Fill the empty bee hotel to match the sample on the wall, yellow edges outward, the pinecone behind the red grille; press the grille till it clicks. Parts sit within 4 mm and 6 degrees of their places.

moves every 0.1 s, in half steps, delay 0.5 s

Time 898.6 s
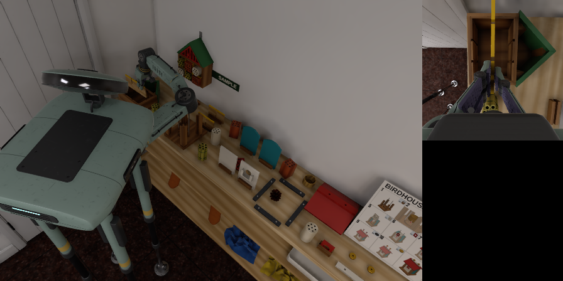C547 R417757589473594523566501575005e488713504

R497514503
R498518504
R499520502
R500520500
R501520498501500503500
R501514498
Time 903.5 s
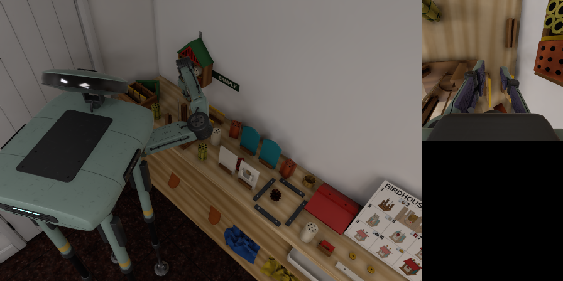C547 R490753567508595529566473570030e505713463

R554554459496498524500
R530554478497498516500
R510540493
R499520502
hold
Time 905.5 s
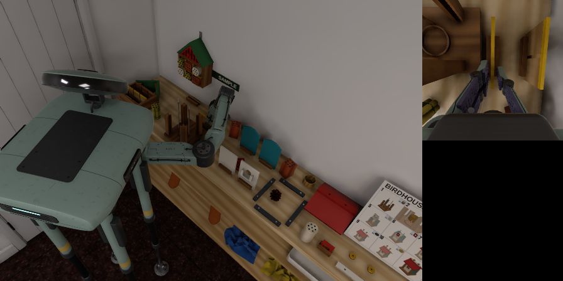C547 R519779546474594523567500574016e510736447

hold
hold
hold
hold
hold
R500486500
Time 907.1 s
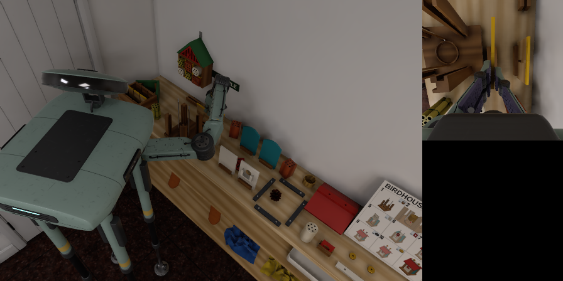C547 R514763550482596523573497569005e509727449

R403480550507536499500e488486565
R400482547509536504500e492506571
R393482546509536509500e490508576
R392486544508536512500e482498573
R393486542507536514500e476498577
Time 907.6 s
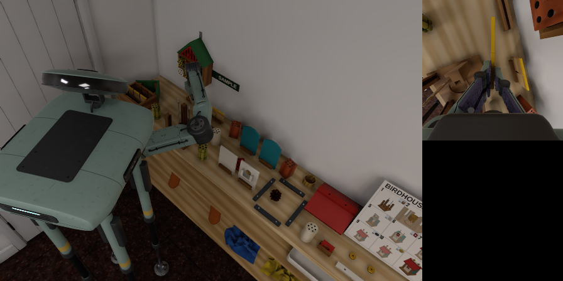C547 R493755563506596527589482542005e505712457

R392488539507536514500e475508579
R390488538508536517500
R392492535505534518500
R388492533503534517500
R390492534502536514500e449502584
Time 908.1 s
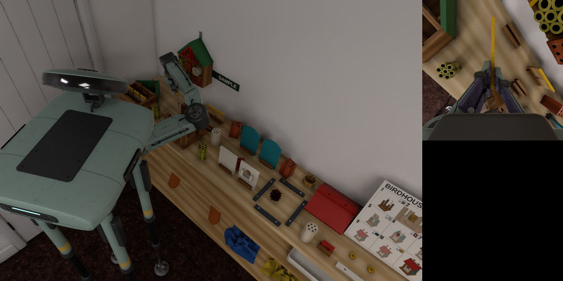C547 R466751575510595531598486511005e502710476

R390492534501536512500
R390494534501536507500
R389494531501538503500
R389496531501538498500e400470575
R393502533502538495500e392472570
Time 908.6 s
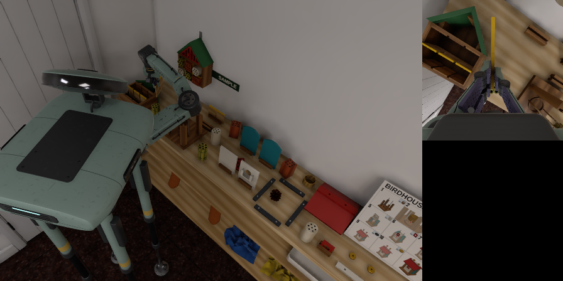C547 R438749585507595532598500479005e492709496

R405518530502534495500e398486561
R419532523502528495500e414502549
R452538513502516496500e448510532
R480532506501506498500
R497518501
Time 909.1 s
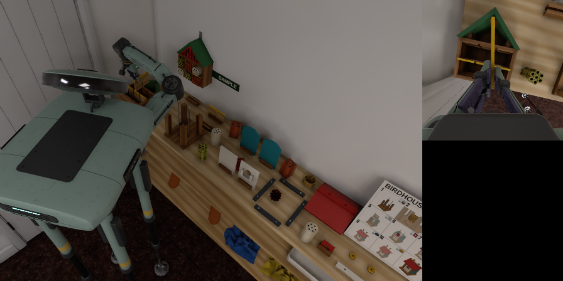C547 R409747593515595528585502447005e472706517

hold
hold
hold
R504500502498500505500
R506502505494500508500
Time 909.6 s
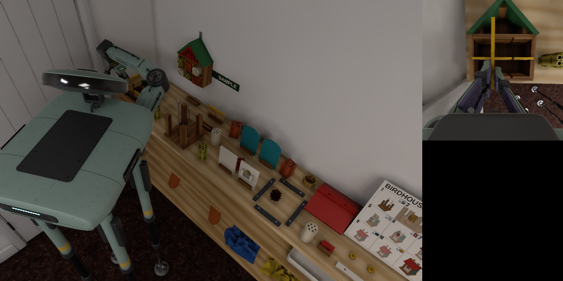C547 R395755597523594525575500433005e453705528

R505508504
R501516503
R498520499
R501520498
R501522498503500499500
R498520499503500497500
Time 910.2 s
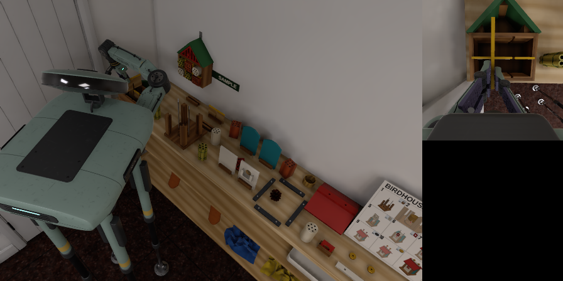C547 R396755598520595524575501433005e455707529

R498514499
R500506500501500498500
hold
hold
R500512500503500499500
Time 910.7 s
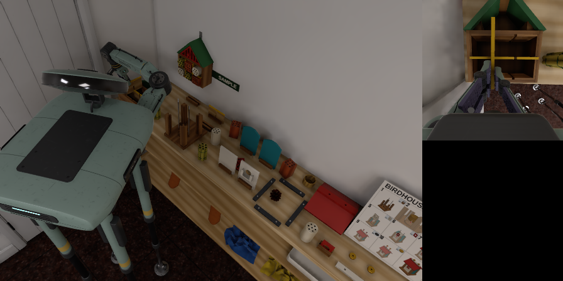C547 R396760598520595524575501434005e456709529

R498526499504500495500e500502500
R498542499e501508503
R500548500e502516505
R502552501e506522505
R502548501
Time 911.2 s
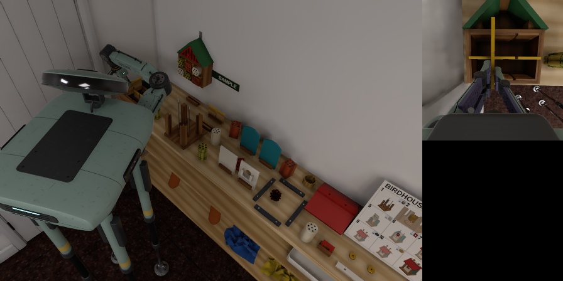C547 R395762598521595525575501434005e456710529

R500534500
R502522501
R500510500
hold
hold
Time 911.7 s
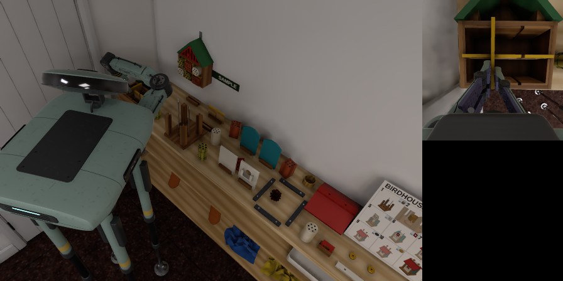C547 R395774597522594526575501434005e456714531

R500504500500500500510
R500504500500500500507
hold
R500498500
hold
hold
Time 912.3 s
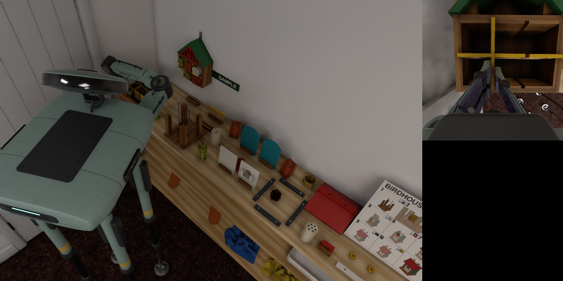C547 R395777597522594526575501434005e457716531

hold
R500488500
R500470500
R510446498500498500500
R524430495500494500500e520464476
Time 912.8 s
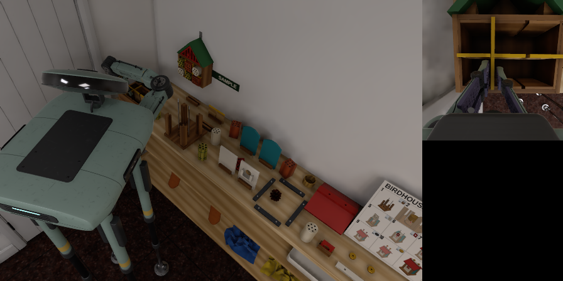C547 R395777597522594526575501434013e457716531

R554438487500482504500e557470458
R584454479499472506517e589486439
R606478475499468506500e605504427
R610492475500466504500e603516422
R611498473499466502500e595522420
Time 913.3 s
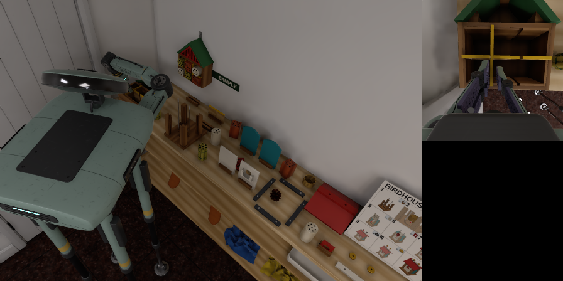C547 R397769597522594527576501435013e457714530

R609498473499466497500e579520422
R611500473499466493500e569520421
R611500473498468490500e559518423
R614500472497470488500e552516425
R612500472497470483500e540508430
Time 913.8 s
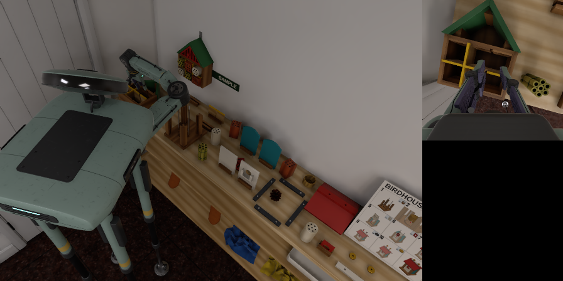C547 R420761591510594531590505456030e478711514

R612500472495468482500e535508432
R612500472495468482500e530508434
R610498471494470484500e526510437
R610498471494470484500e522512442
R613498470491468485500e519510443
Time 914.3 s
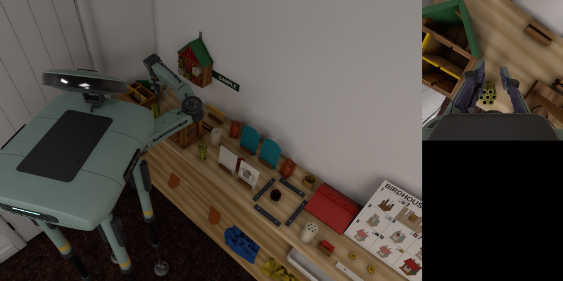C547 R452760584508594533599496487030e498716490

R611500469491468487500e515510448
R609500468492468490500e513514451
R609500468492468494500e513518453
R609498468492468499500e511520461
R606500469494466504500e509522471
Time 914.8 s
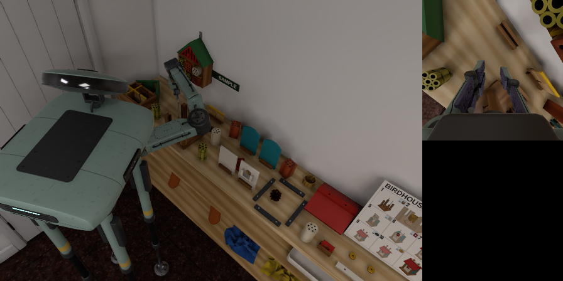C547 R478760577512594532598483513030e504719477

R604502468495466511500e507526479
R602500469495466515500e504524495
R595502470496466518500e502524510
R586508475499468522500e499520526
R575522479499472522500e497522536
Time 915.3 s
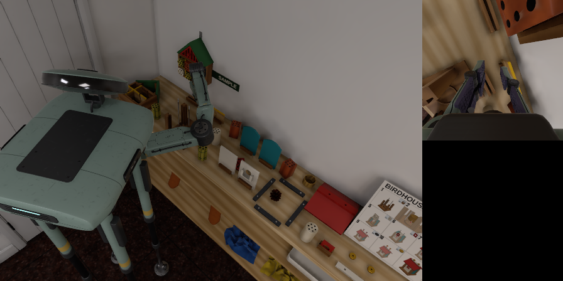C547 R506760569508596528589480541030e507723465

R563532487501476518500e494518537
R535534496502484510500
R513530501501492503500
R501518503
R499508502
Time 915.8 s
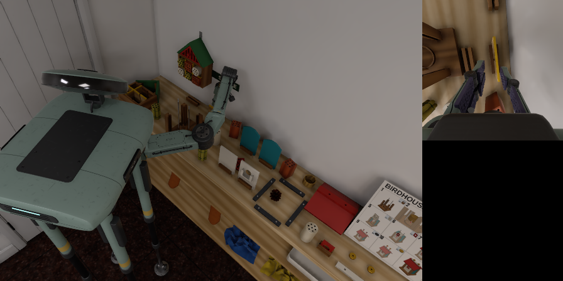C547 R531761561483595525574496567030e509729465

hold
R500500500500500500500
R500500500
R497502501500500500486
R497512503
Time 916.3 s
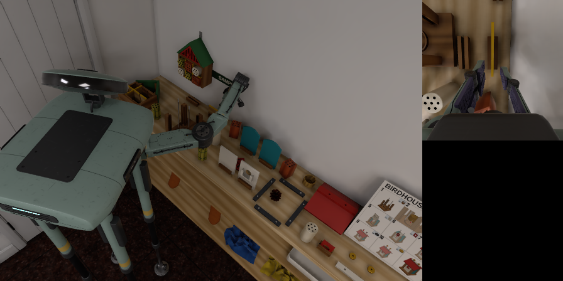C547 R537768560475594523567500574030e508733471

R493522506
R490534508
R489540510
R490538508
R492530507
R496516505
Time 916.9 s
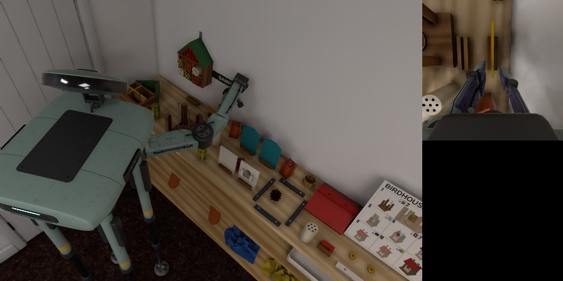C547 R537770560475594523568500574024e508734471

hold
hold
R500498500500500500484
hold
R500500500
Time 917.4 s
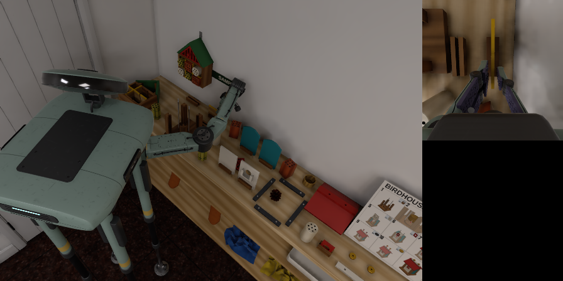C547 R534778563475594523568500574016e508739470

hold
hold
hold
hold
hold
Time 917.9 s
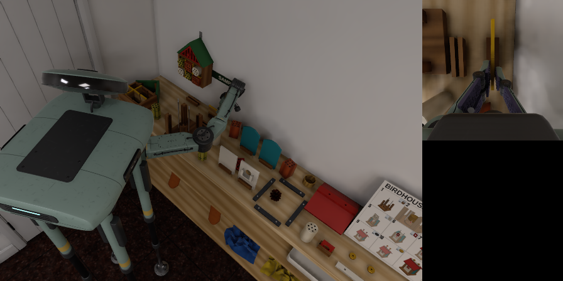C547 R534778563475594523568500574006e508740471

R500488500
R500470500e498478499
R498442499500502500500e497462501
R493422497499504497500
R475408491499512493500
R457404483498520486500
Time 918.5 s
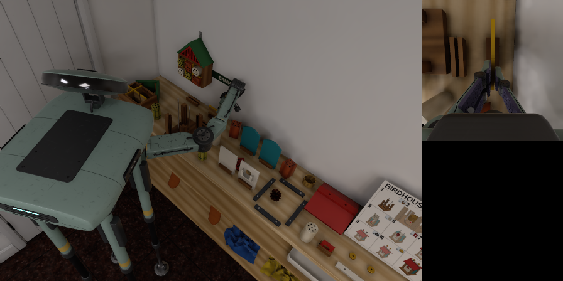C547 R534778563475594523568500574005e508740471

R443412476497526481500e500442447
R435426475497530481500
R429440477499532482500
R425444477501534483500
R417448480501534487500e486448467
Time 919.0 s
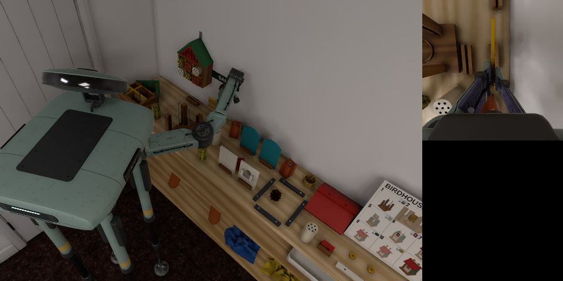C547 R531761562480595524572498569005e508731470

R410448486503536493500e483444479
R405450492504538500500e481444494
R404454498506538505500e482452501
R404466505507536510500e483460512
R403480511505536513500e491482529
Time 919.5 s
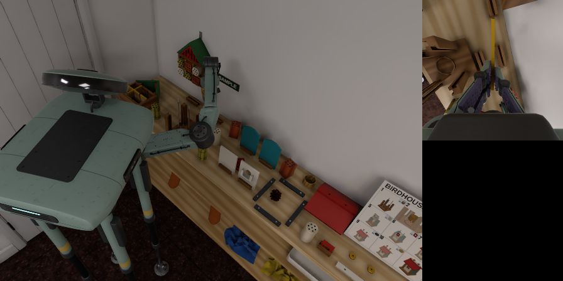C547 R513743555504596526587484547005e507718456

R401496515507536514500e499502541
R401510519507536514500e497500540
R401524521507538514500e498508548
R402532522507536514500e499516556
R411538521507534514500
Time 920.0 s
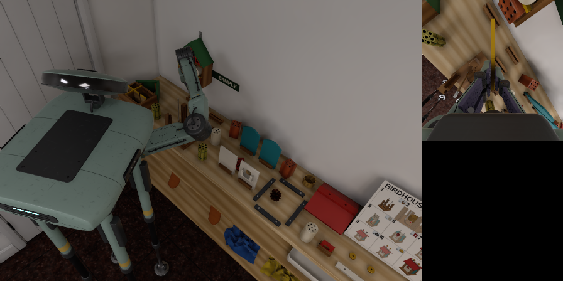C547 R488732554512595528598484515005e502704454

R421538519505530513500
R443528514505522509500e495510540
R463518509504514506500e503528537
R482510505
hold
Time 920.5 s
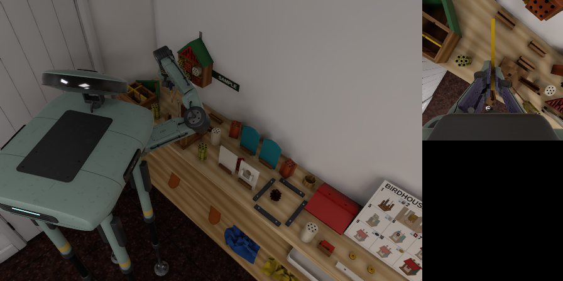C547 R463737559510595530598495481005e502705466

hold
hold
B500501500
B499505500
B497514500
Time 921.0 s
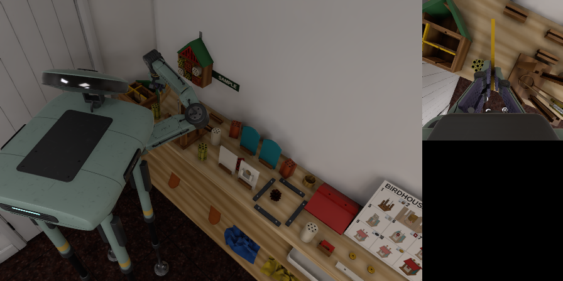C547 R452742562509595531595502467005e501709476

B495523500
B494530499
B493535499
B493536499
B493535500
B494530500
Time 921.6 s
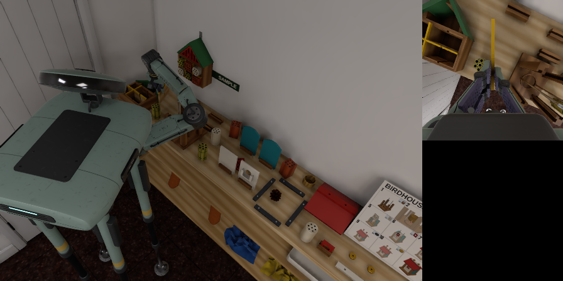C547 R449742562509595531595502468005e499709476

B496522500
B498512499
hold
hold
hold
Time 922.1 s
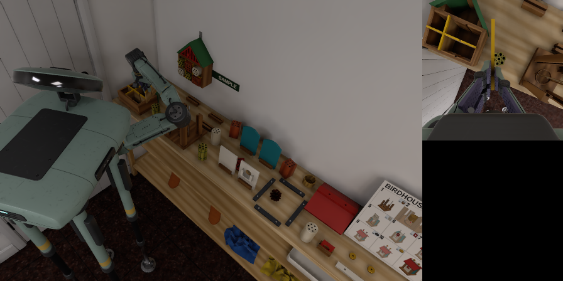C547 R430742562509595531595502467005e481709476

hold
hold
R493502510500504500500
R484506521500510500500
R466512542502518501500
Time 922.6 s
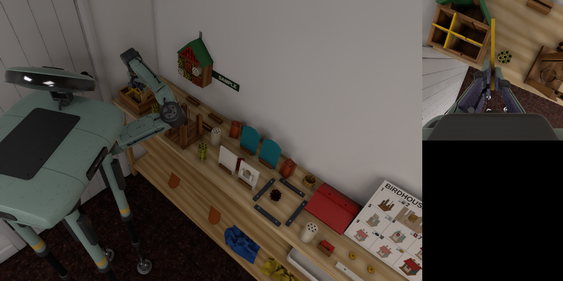C547 R426742562509595531594502467005e475709476

R452516562502526501500
R439520576502532501500e453500604
R438524579503534499500e443506610
R440532574502534496500
R453536560501528494500
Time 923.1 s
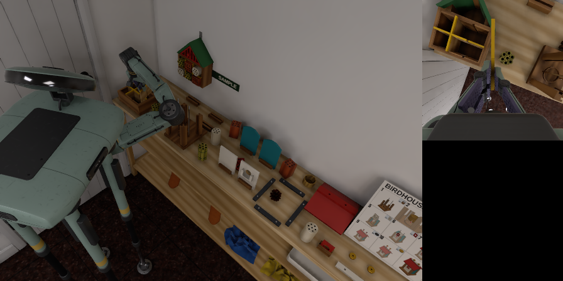C547 R423743567511595530592502461005e473707481

R470536537502518495500
R485530518
R498518505
hold
hold
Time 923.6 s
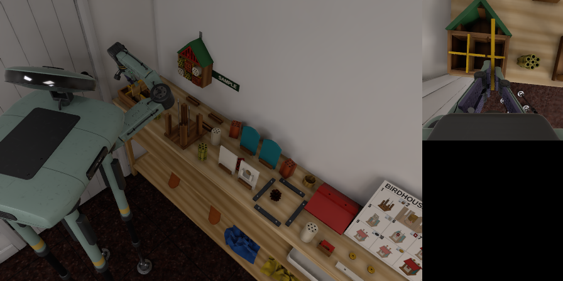C547 R409750584520595526579501438005e461707502

hold
hold
hold
R501500498
hold
hold
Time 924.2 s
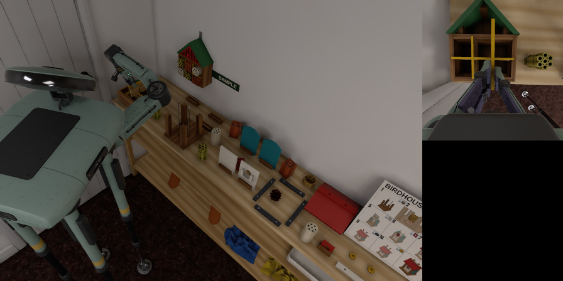C547 R407755588523594526575500434005e457708509

hold
R503500503497502503500
R504502506493502506500
R505508504493502506500
R502516501
R500520500
R500520500e503502497
R500520500503500499500
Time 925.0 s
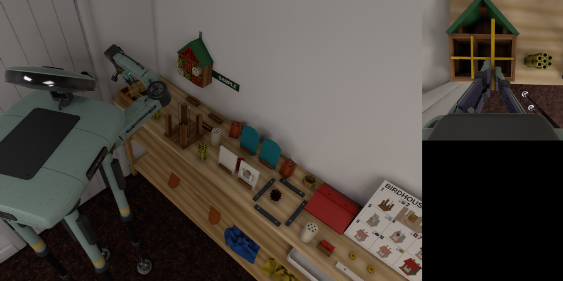C547 R407755588522594525575500434005e457708509

R499520497503500497500
R499514497503500497500
hold
hold
hold
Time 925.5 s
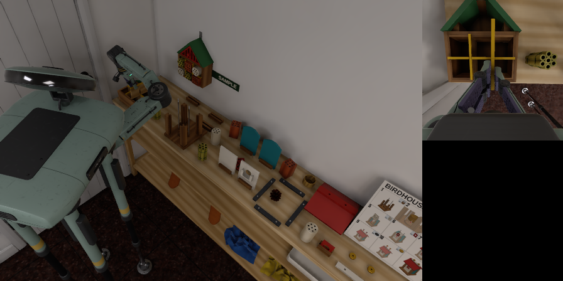C547 R407759588520595522574500433005e457710510

R498512499502500496500
R498526499504500495500
R498540499
R500548500
R500552500e505520502
R500548500e504516502
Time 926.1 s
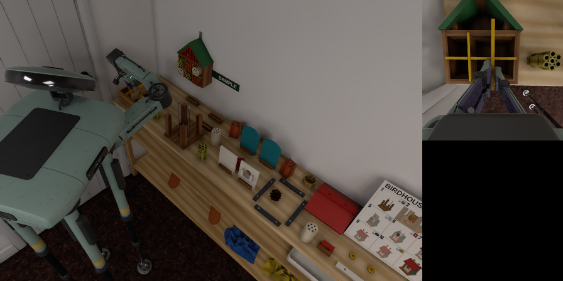C547 R407761588521595524575500433005e458711510

R500534500
R502520501
R500508500
hold
hold
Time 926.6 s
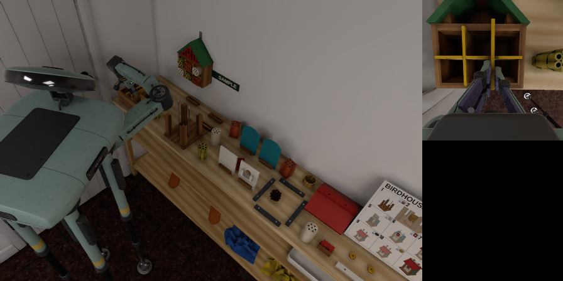C547 R407772588523594526575500433005e459715511

R500502500500500500510
R500502500500500500507
hold
R500500500
hold
